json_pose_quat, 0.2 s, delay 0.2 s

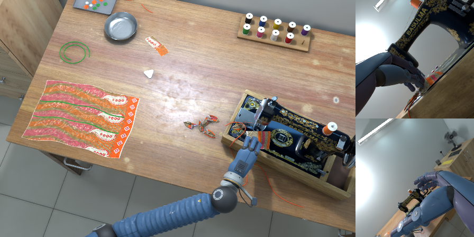R 660 -103 496, 14 99 -6, 99 -14 0, 116, tips 15 -27 139, 23 111 142, 6 111 142, -11 111 137. L 892 367 107, 64 48 -60, -55 -26 -79, 0, tips 15 -39 143, 23 -46 142, 6 -45 143, -10 -42 138. Camera 512 181 1337, 15 31 -94, 86 -50 -2
{"right": {"position": [0.660, -0.103, 0.496], "rotation": [0.449, -0.550, -0.478, -0.517], "gripper": 0.116, "thumb": [0.015, -0.027, 0.139], "index": [0.023, 0.111, 0.142], "middle": [0.006, 0.111, 0.142], "ring": [-0.011, 0.111, 0.137]}, "left": {"position": [0.892, 0.367, 0.107], "rotation": [0.411, -0.773, 0.449, -0.176], "gripper": 0.000, "thumb": [0.015, -0.039, 0.143], "index": [0.023, -0.046, 0.142], "middle": [0.006, -0.045, 0.143], "ring": [-0.010, -0.042, 0.138]}}

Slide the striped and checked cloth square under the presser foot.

{"right": {"position": [0.660, -0.102, 0.496], "rotation": [0.449, -0.550, -0.479, -0.517]}, "left": {"position": [0.892, 0.366, 0.108], "rotation": [0.427, -0.768, 0.448, -0.163], "thumb": [0.016, -0.050, 0.142], "index": [0.021, -0.040, 0.140], "middle": [0.006, -0.041, 0.141]}}
